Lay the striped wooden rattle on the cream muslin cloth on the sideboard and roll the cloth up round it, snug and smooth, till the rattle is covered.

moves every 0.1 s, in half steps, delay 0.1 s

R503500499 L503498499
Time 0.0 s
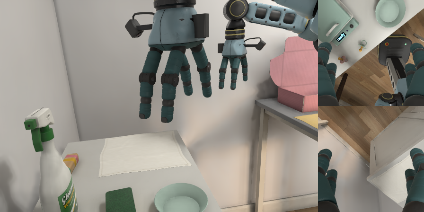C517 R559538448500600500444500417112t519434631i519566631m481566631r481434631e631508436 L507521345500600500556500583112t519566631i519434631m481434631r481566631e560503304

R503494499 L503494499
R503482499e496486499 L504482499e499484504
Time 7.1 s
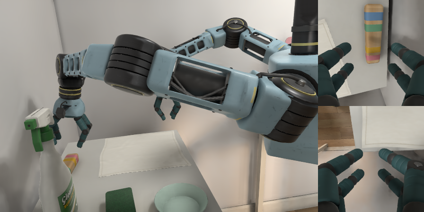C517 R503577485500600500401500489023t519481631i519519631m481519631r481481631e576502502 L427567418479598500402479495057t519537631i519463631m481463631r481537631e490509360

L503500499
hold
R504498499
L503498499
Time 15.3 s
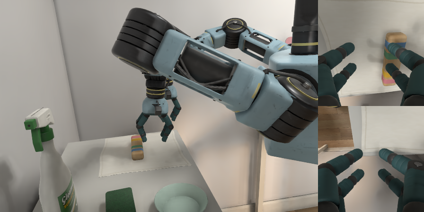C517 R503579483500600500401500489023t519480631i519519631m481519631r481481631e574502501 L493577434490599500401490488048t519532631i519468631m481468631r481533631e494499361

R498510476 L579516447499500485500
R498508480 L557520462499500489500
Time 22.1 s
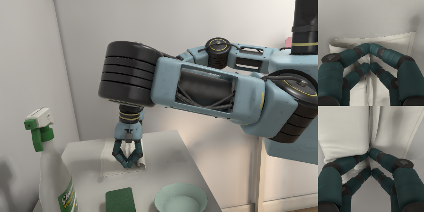C517 R463589472465593516407468482000t519489631i519504632m481507633r481492633e554519481 L469589418483599498402483489000t519503629i519493629m481491632r481506633e489511347

hold
hold
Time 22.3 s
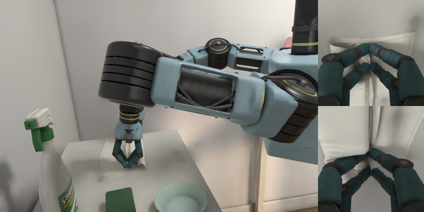C517 R463589472466593516407468482000t519489631i519504632m481507633r481492633e554519481 L469589418483599498402483489000t519503629i519493629m481491632r481506633e489511347

L503500499499500502500
hold
hold
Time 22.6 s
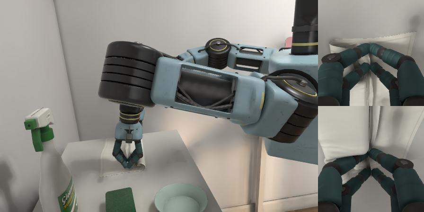C517 R463589472466593516407468482000t519489631i519504632m481507633r481492633e554519481 L469589418483599498402483489000t519503629i519493629m481491632r481506633e489511347

L502498501
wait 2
Lt500495498i500513494m500524486r500474484
Lt500512501i500493502m500495499r500505499
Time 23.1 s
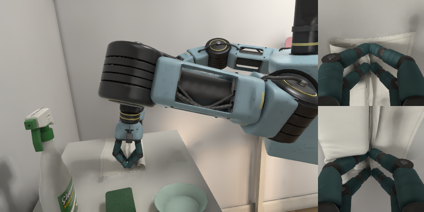C517 R463589472466593516407468482000t519489631i519504632m481507633r481492633e554519481 L469589418483598498402483489000t519503629i519493629m481491632r481506633e489511347

Lt500514503r500505500
Lt500517504r500505500
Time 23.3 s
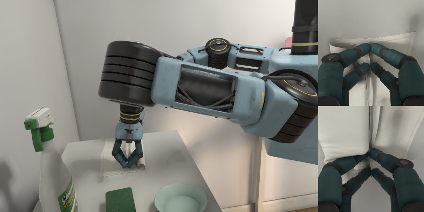C517 R463589472466593516407468482000t519489631i519504632m481507633r481492633e554519481 L469589418483598498402483489001t519509630i519492629m481490631r481507632e489511347

Lt500518503r500507500
Lt500516501r500507500
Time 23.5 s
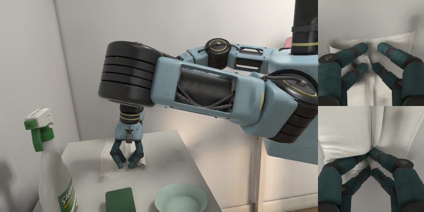C517 R463589472466593516407469482000t519489631i519504632m481507633r481492633e554519481 L468589418483598498402483489016t519520633i519487631m481487631r481510633e489511347

Lt500515500r500507501
Lt500515499r500509501
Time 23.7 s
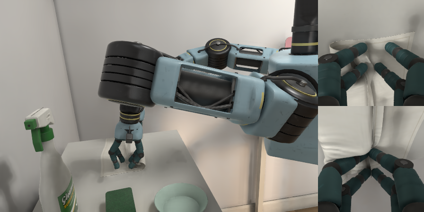C517 R463589472466593516407469482000t519489631i519504632m481507633r481492633e554519481 L469589418483598498402483489028t519531633i519487631m481487631r481515633e489511347

Lt500514498r500509501
Lt500510498r500508500
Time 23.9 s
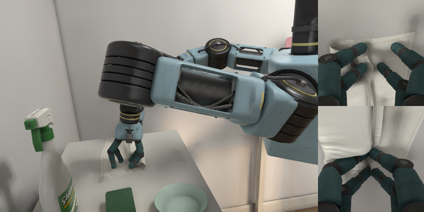C517 R463589472466593516407469482000t519489631i519504632m481507633r481492633e554519481 L469589418483598498402483489037t519540633i519487631m481487631r481519633e489511347

Lr500508500
Lr500508500
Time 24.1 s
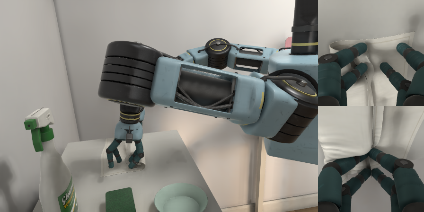C517 R463589472466593516407469482000t519489631i519504632m481507633r481492633e554519481 L469589418483598498402483489044t519546631i519487631m481487631r481524633e489511347

Lr500509500
Rt500523488 Lr500509499
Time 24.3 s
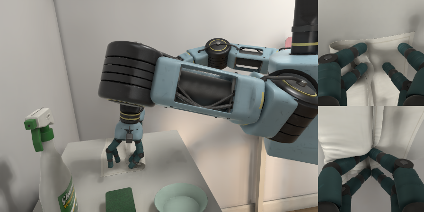C517 R463589472466593516407469482000t519489631i519504632m481507633r481492633e554519481 L469589418483598498402483489045t518547631i519487631m481487631r481529634e489511347

Rt500517492i500477485m500474484r500525484 Lr500509499
Rt500505497i500496495m500493494r500507494 Lr500509499
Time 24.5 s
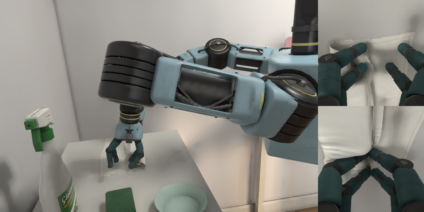C517 R463589472466593516407469482000t519489631i519504632m481507633r481492633e554519481 L469589418483598498402483489045t519547631i519487631m481487631r481534633e489511347

Rt500496500i500511499m500507498r500493498 Lr500509499
Rt500494500i500513499m500510498r500491499 Lr500509498
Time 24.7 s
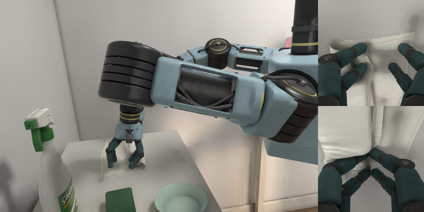C517 R463589472466593516407469482000t519490631i519506631m481508632r481492631e554519481 L469589418483598498402483489045t519547631i519487631m481487631r481539633e489511347

Rt500492501i500513500m500511499r500490500
Rt500496500i500506500m500506500r500495500 Lr500504499
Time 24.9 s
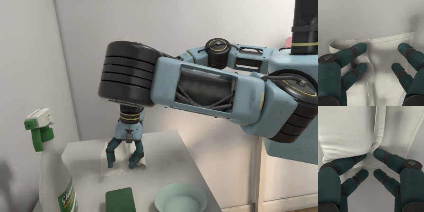C517 R463589472466593516407469482012t519485631i519514631m481514631r481486631e554519481 L469589418483598498402483489045t518547631i519487631m481486631r481544632e489511347

Ri500501500m500502500
R504494501 L502494501
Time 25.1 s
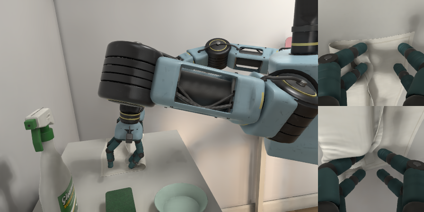C517 R463589472466593516407469482018t519483631i519517631m481517631r481483631e554519481 L469589418483598498402483489045t519547631i519487631m481486631r481546631e489511347

R504474501m500499500 L502474501
R507450504498500499500 L506452506
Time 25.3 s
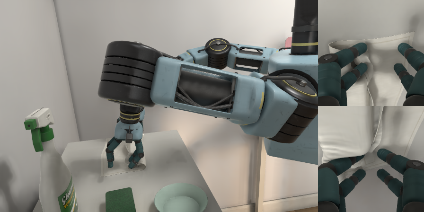C517 R463589472466593516407469482017t519483631i519517631m481517631r481483631e554519481 L468589418483598498402483489045t519547631i519487631m481486631r481547631e489511347

R524434517496500492500 L517444531501500504500
R548434533493502485500 L530450561499500510500
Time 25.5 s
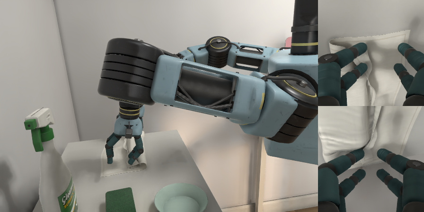C517 R463584472466593516407469482017t519483631i519517631m481517631r481483631e555517482 L469584419483598498402483489045t519547631i519487631m481486631r481547631e490510347

R572450554489502475500t500501500 L543472591497500514500
R589470566485504470500e536478555 L552488608497500516500
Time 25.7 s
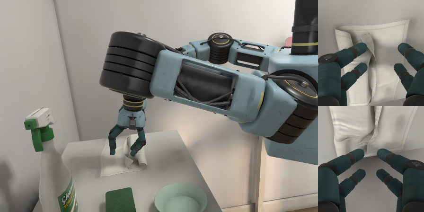C517 R467578475471595514405473484017t519483631i519517631m481517631r481483631e557514484 L471580424480598498403479489045t519547631i519487631m481486631r481547631e490508350

R596482573484504465500e539486553 L554502614499500516500
R598486571483504464500e537494553 L551510606501500517500
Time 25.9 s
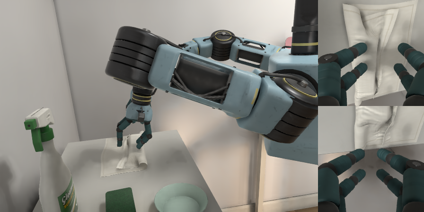C517 R475576481479597510403481486017t519484631i519517631m481516631r481483631e560512490 L476580434475597496404475489045t519547631i519487631m481486631r481547631e491506360

R588486564484502467500e531500544 L533526577500500513500
R575488553486502472500 L512540544501500509500
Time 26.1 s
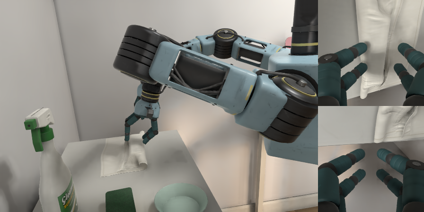C517 R484575487489599505401490487016t519484631i519517631m481516631r481483631e564511494 L480581443470595496405470489045t519547631i519487631m481486631r481547631e493506370

R548494533494502481500 L489536515
L477522500
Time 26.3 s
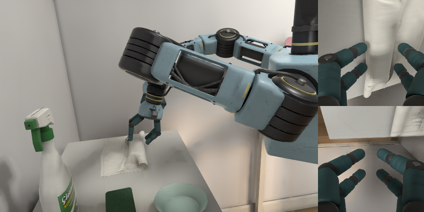C517 R490574491497600500401497488016t519484631i519517631m481516631r481483631e567510498 L481584447468595495406468489045t519547631i519487631m481486631r481547631e494507376

L492508497
L517504499
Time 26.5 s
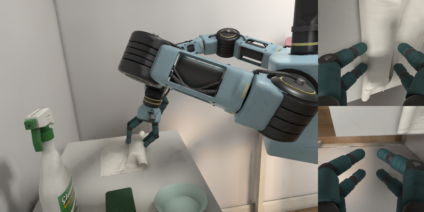C517 R492574492499600500401499488016t519484631i519517631m481516631r481483631e568510499 L478586447468595496406467489045t519547631i519487631m481486631r481547631e493508377

L525510500
L516516501
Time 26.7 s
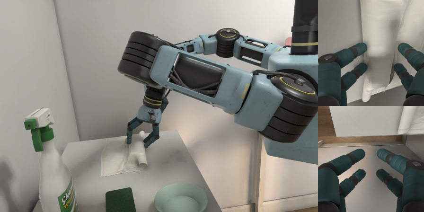C517 R492574492500600500401500488016t519484631i519517631m481516631r481483631e568510499 L480587447468595496406467489045t519547631i519487631m481486631r481547631e493508377

L504516499
L499510497
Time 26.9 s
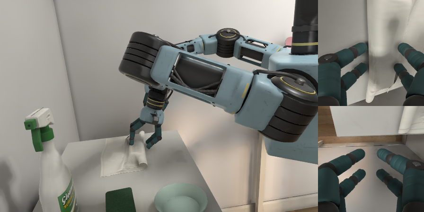C517 R492574493500600500401500488016t519484631i519517631m481516631r481483631e568510499 L481588447468594496406467489045t519547631i519487631m481486631r481547631e493509378

L489504496
L479504495
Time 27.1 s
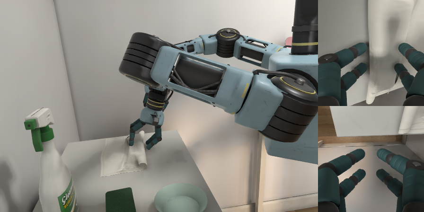C517 R492574492500600500401500488016t519484631i519517631m481516631r481483631e568510499 L481589447467594496406467489046t519548631i519487631m481486631r481548631e493509378

L468508493
L467510493
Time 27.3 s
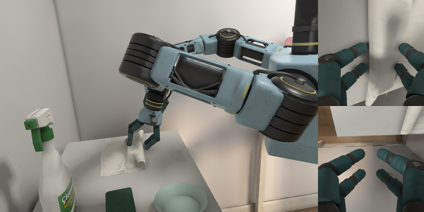C517 R492574493500600500401500488016t519484631i519517631m481516631r481483631e568510499 L479589447467594496406467489046t519549631i519487631m481486631r481548631e493509378

L468508493
R503498499 L472502495e499504497
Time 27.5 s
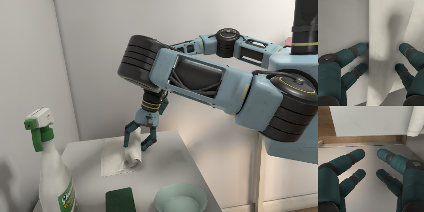C517 R492574492500600500401500488016t519484631i519517631m481516631r481483631e568511499 L476590446467594496406467489046t519549631i519487631m481486631r481549631e493510377

L476488496
L476476496
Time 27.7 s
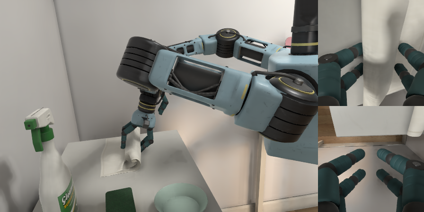C517 R492574492500600500401500488016t519484631i519517631m481516631r481483631e568511499 L473590446468595496406467489045t519548631i519486631m481486631r481548631e492511377

L476472496
L474478495
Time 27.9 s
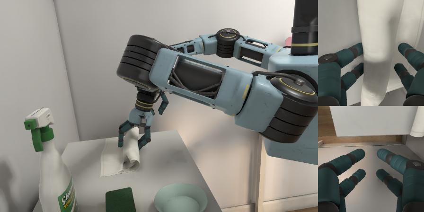C517 R492574492500600500401500488016t519484631i519517631m481516631r481483631e568511499 L471588446468595496406467489045t519548631i519486631m481486631r481548631e493510376

L472488495
L479494495499500502500
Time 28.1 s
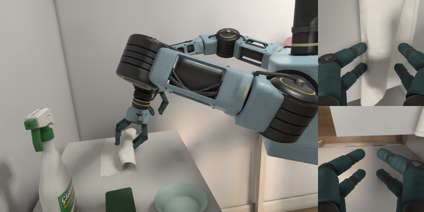C517 R492574492500600500401500488016t519484631i519517631m481516631r481483631e568511499 L469586446468595496406468489045t519548631i519486631m481486631r481548631e492510375

L509496499497500514500
L541496503496500524500
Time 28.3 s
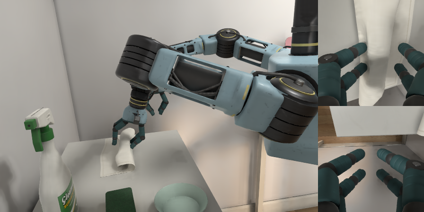C517 R492574492500600500401500488016t519484631i519517631m481516631r481483631e568511499 L467586445467594496406467489045t519548631i519486631m481486631r481548631e492510375

L545496505499500523500
hold
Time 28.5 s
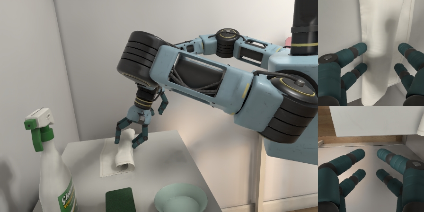C517 R492574492500600500401500488016t519484631i519517631m481516631r481483631e568511499 L470585446460591495409460489045t519548631i519486631m481486631r481548631e493508376

L509500499499500504500
hold
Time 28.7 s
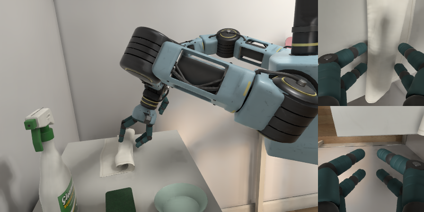C517 R492574493500600500401500488016t519484631i519517631m481516631r481483631e568511499 L472585446457590495411456489045t519548631i519486631m481486631r481547631e494507377

hold
hold
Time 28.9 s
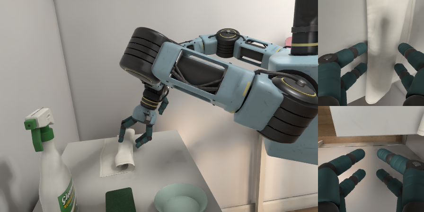C517 R492574492500600500401500488016t519484631i519517631m481516631r481483631e568511499 L472585446457590495411456490045t519548631i519486631m481486631r481547631e494507378

hold
hold
R503498499
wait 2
Rt500487500i500513500m500513500r500488500 L501508498
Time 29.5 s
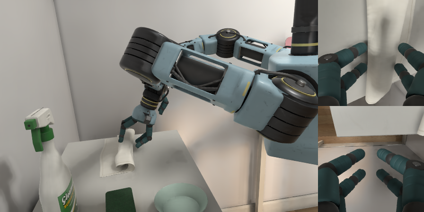C517 R492574492500600500401500488016t519484631i519517631m481516631r481483631e568511499 L472585446457590495411456490045t519548631i519486631m481486631r481547631e494507378

Rt500483500i500517500m500517500r500484500 L500518500
Rt500486500i500514500m500514500 L500518500
